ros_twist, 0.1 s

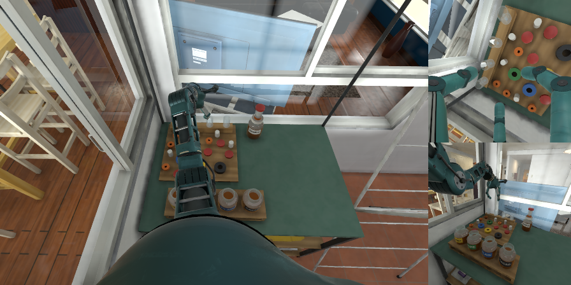R 719 -24 281, 34 -12 -93, -88 30 -36, 76, tips 0 -47 152, 40 23 153, -40 23 153. Base. Head -8 55. Camera 103 -10 915, 57 -8 -82, -14 -99 0

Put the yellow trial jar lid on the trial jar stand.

twist: {linear: {x: 0.000, y: 0.000, z: 0.000}, angular: {x: 0.00, y: 0.00, z: 0.00}}
gripper: {position: 0.076}
thumb: {thumb_x: 0.000, thumb_y: 0.000, thumb_z: 0.000}
index: {index_x: 0.000, index_y: 0.000, index_z: 0.000}
middle: {middle_x: 0.000, middle_y: 0.000, middle_z: 0.000}
cmd_vel: {linear: {x: 0.000, y: 0.000}, angular: {z: 0.00}}
head: {pan: 0.00, tilt: 0.00}
